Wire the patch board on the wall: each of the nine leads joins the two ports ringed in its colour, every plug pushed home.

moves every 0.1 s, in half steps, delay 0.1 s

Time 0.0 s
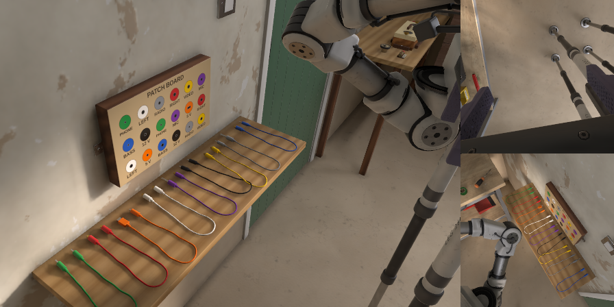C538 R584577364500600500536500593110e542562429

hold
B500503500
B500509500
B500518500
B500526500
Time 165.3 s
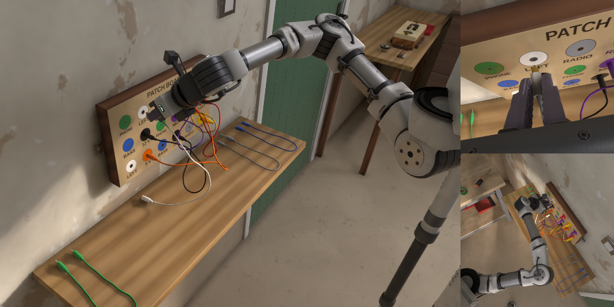C538 R460623445440568542557500582012e564583479

R492504503
R491502505
R490500507
R490500507
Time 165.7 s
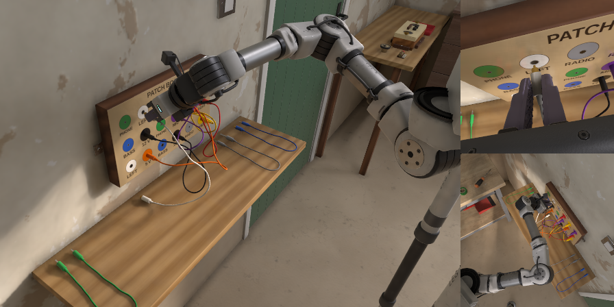C538 R459624446440568542557500582012e563583479

R490500507
R490500507
R490500508
R488500508
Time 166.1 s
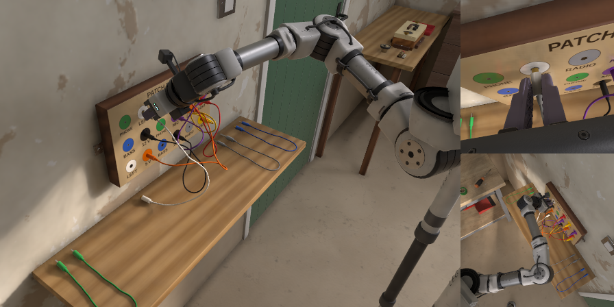C538 R457623447440569542557500582012e563583479

R484500510
R483502512
R481502513
R481502513
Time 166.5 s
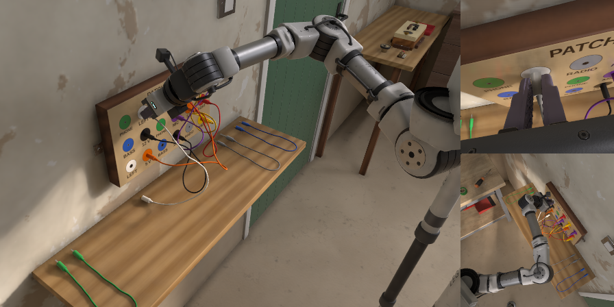C538 R456623448441569542557499582012e562584478

R477502516
R497504501500500500500
R497504501501500503500
hold
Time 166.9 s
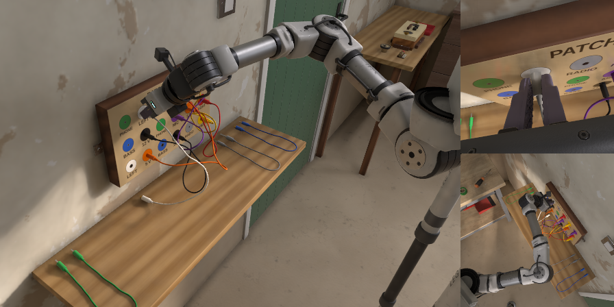C538 R456623448442570541557499582012e562583478

hold
hold
hold
R500502500
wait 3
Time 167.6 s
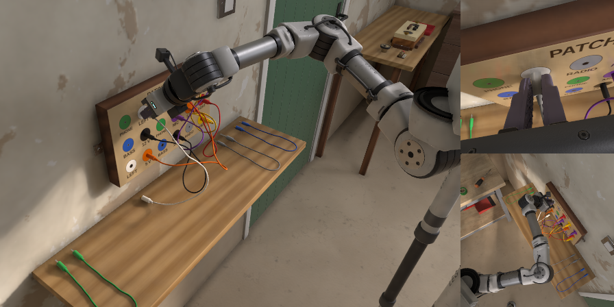C538 R456623448441569542557500582012e562583478

R500500500
hold
hold
hold
hold
R500500500500500500525
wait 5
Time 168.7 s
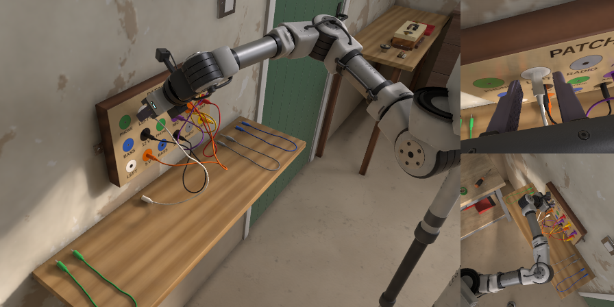C538 R456623448441569542557500582037e562583478

R505494494501500503500
R516482479
R525476459499504502500
R529484432500510500500e469494477
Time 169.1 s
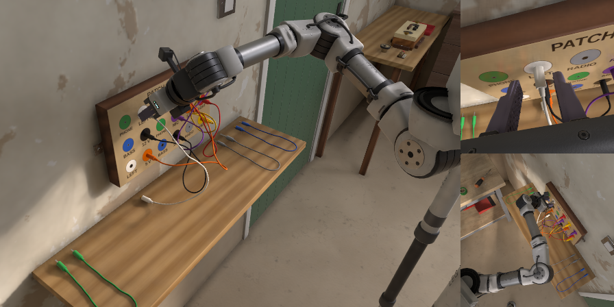C538 R458621445440568542558500582037e563582478

R521506415501514498500e439520465
R508536416498518499500e428526456
R498558427498520499500
R494574440500520500500e436514447
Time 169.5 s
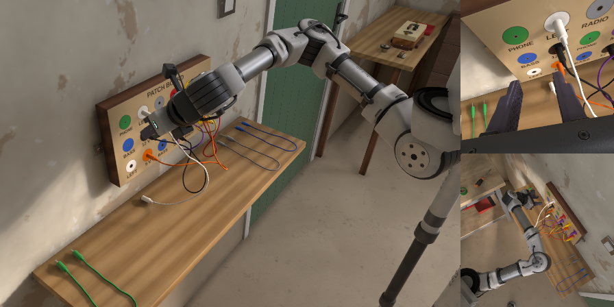C538 R462625427446569548567501575037e552584471

R490584454500520500500
R489592466500518500500
R489598480498516499500
R490598493498514499500
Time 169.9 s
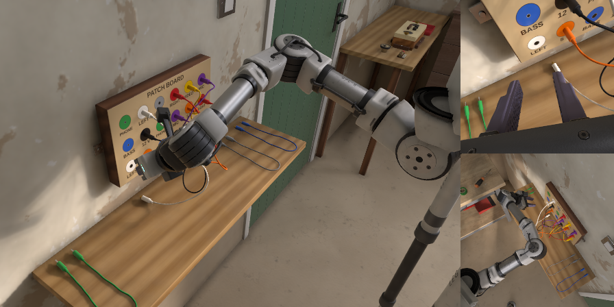C538 R460644418454569555577500564037e539590460

R491596505500512500500
R492596514500508500500e485558493
R492596527500506500500
R492590541500506500500
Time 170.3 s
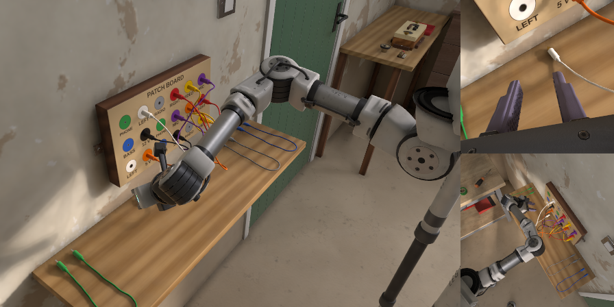C538 R458665420459569559582500557037e534601456

R490580555499504502500
R486568568
R483550571
R482530562
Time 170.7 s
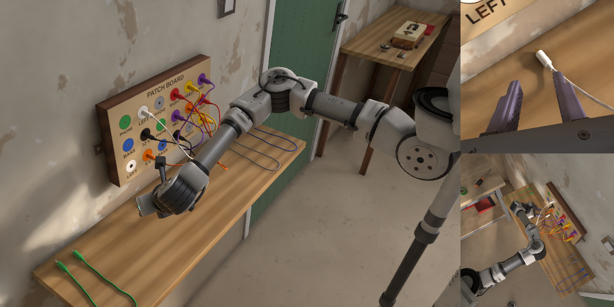C538 R455682433460569560584501555037e536610460

R489514543
R495504520500498500500
hold
hold
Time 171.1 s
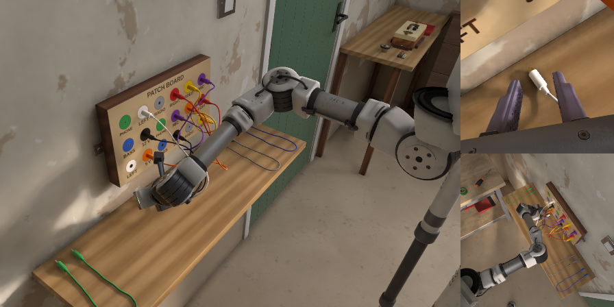C538 R453685441460569560583501555037e538612463

hold
R493514510500496500495
R486528520503492499500
R488532521503494499500
R491524511502496501500
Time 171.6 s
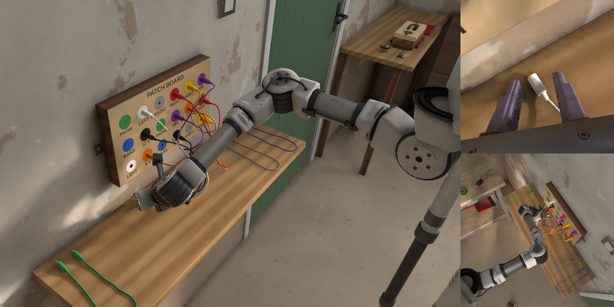C538 R451689443458569559581500558033e539613463

R496512505
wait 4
R499502502500500500468
hold
hold
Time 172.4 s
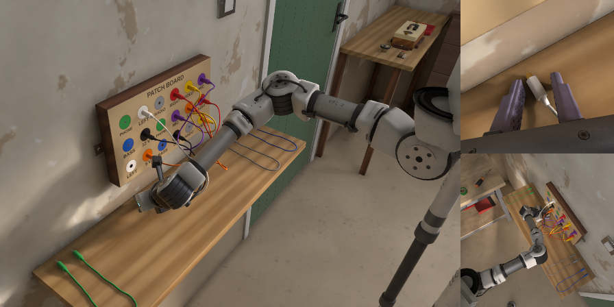C538 R450691444456568559580500559032e539614463

hold
hold
hold
hold
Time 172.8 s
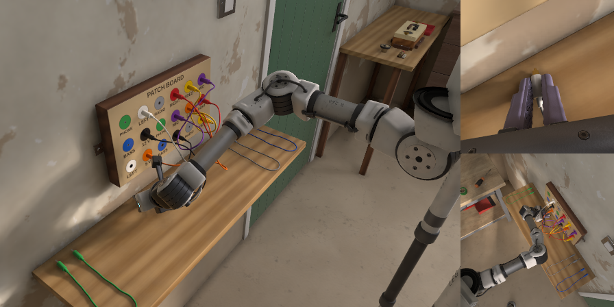C538 R450691444456568559580500559012e539614464

hold
R503498499e505504504
R503488497
R506478492
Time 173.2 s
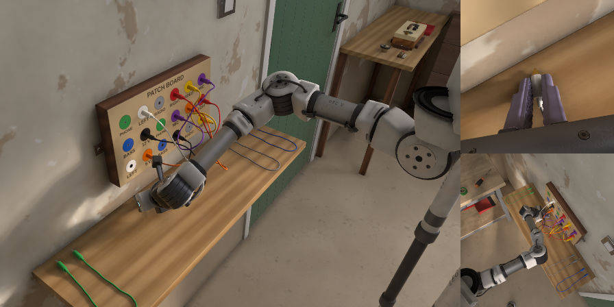C538 R451690444457568559581500559012e539615464

R510472487
R511472485
R509478484
R507488490
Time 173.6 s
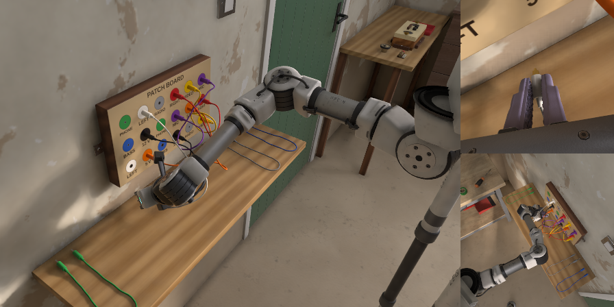C538 R453685441456568559580500559012e539612464

R504496495
hold
hold
hold
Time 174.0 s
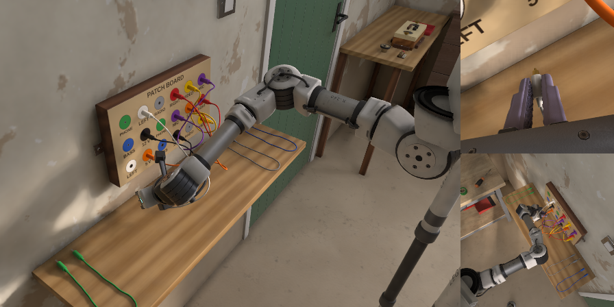C538 R453684440457568559580500559012e539611464

hold
R502490481498494499500
R504478462497490497500
R506460452495484496500
R505444450497478497500
R504432462498476499500
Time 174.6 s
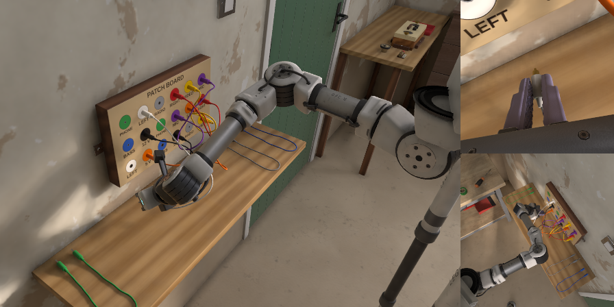C538 R454679434454570554576500565012e539607464

R500424476498476499500e521458516
R496422494500478500500e529458522
R493428510501480503500e533460524
R487450523506486507500
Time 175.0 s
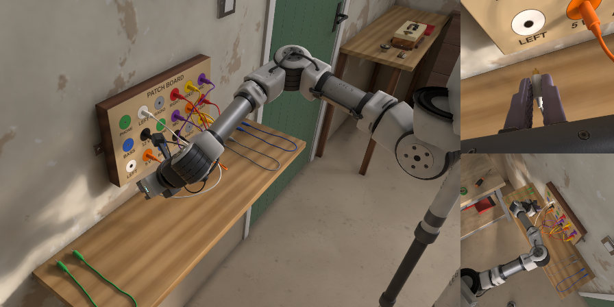C538 R454663428445571545563500578012e544598468

R484476530507492510500
R488494521506496507500
hold
hold
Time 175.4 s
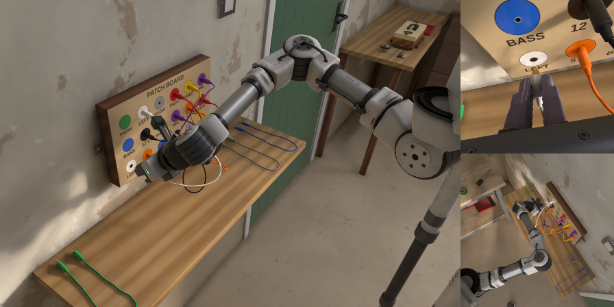C538 R452656433438566543557500582012e548594471

hold
hold
R497502501
R492504503
R491502505
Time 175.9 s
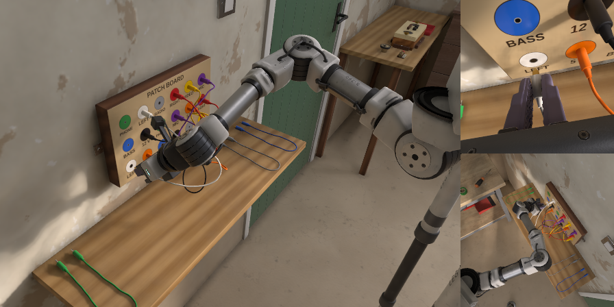C538 R452656433438566543557500582012e548594471

R490500507
R490500507
R490500507
R490500507
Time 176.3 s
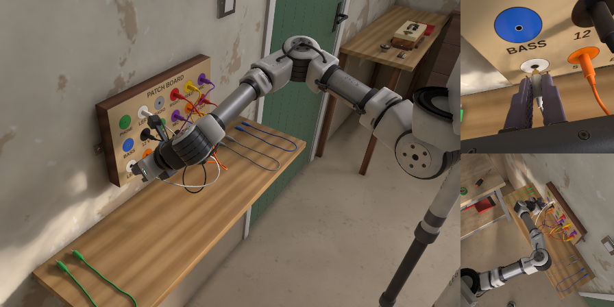C538 R449656434438566543557500582012e548594471

R490500507
R488502508
R487502509
R484502510
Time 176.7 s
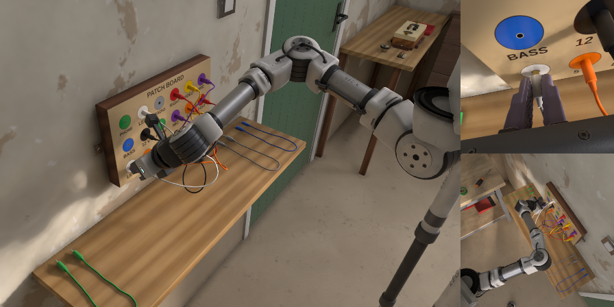C538 R448656435438566543557500582012e547594470

R481502513
R478502514
R475502517
R477502516
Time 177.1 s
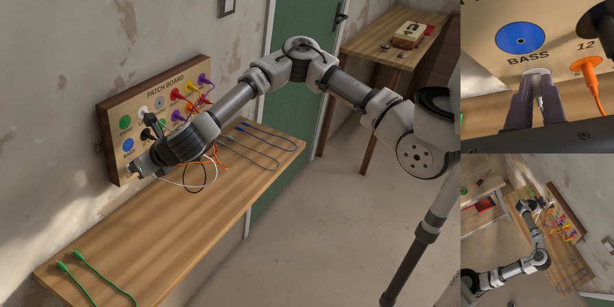C538 R447656436439567543557499582012e547595470

R497502501501500503500
hold
hold
hold
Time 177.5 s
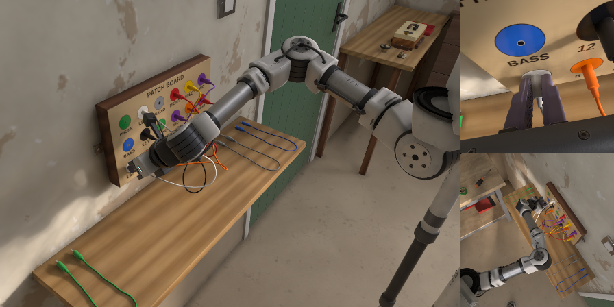C538 R447656436439566543557499582012e547594470

hold
hold
R500502500
hold
hold
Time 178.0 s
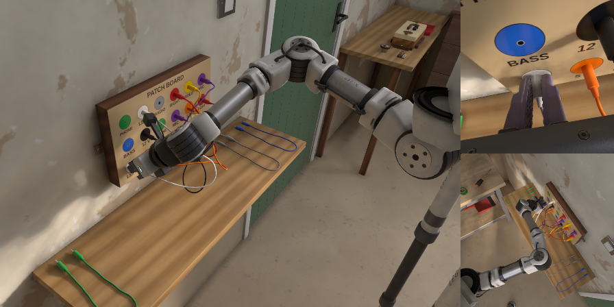C538 R447656436438566543557500582012e547594470

hold
R500500500
hold
hold
hold
R500500500500500500512
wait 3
R502498496
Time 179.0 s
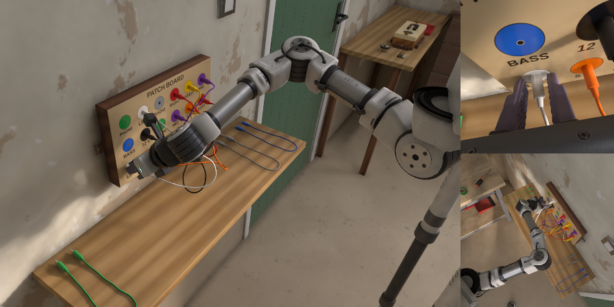C538 R447656436438566543557500582024e547594470

R511486481
R518476460498500499500
R512482431496502498500
R500496410497504497500
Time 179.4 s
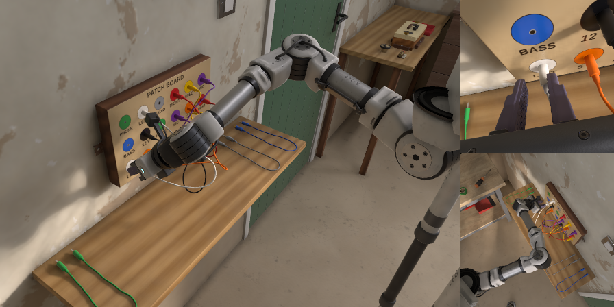C538 R450653430439566543557500582024e547593469

R485514403499504497500
R473528406499504497500
R464538411
R459544417498502499500
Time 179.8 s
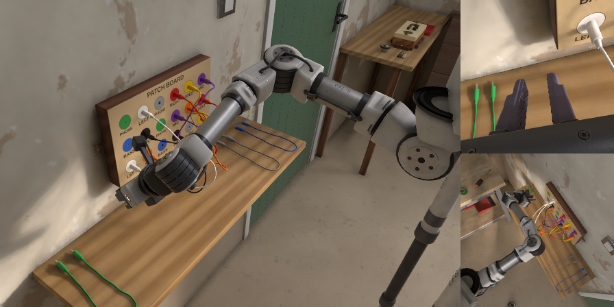C538 R446657409442568544560500580024e535595456

R453548421498502499500
R448552426e458548419
R445554433498500499500e464552420
R439556441
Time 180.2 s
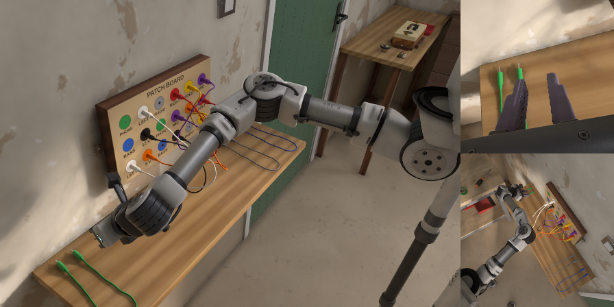C538 R435668392443570544561500579024e524604438

R430560455
R429560467
R436550486
R450536499
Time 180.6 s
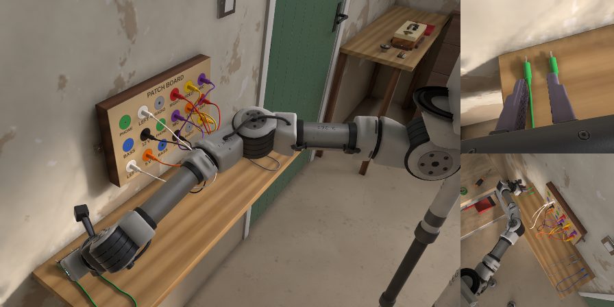C538 R421681383444570544561500579024e518615419

R473518505
hold
hold
hold
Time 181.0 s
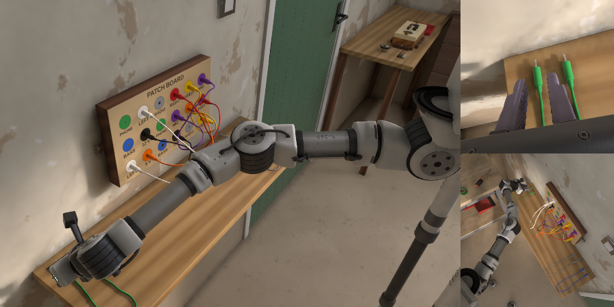C538 R416685384443570543561500579024e518619411

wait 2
R497500501
hold
R500500500
hold
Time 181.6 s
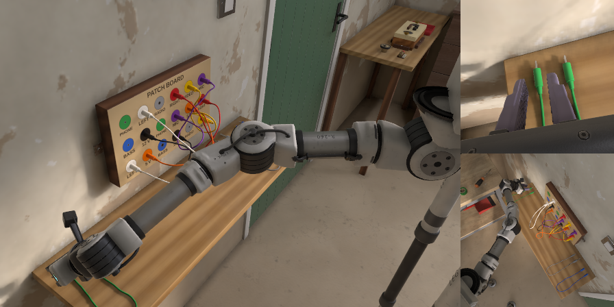C538 R416685384443570543561500579024e518619412

hold
hold
R489518506500506500500
R479534512500510500500
R482536511500508500500
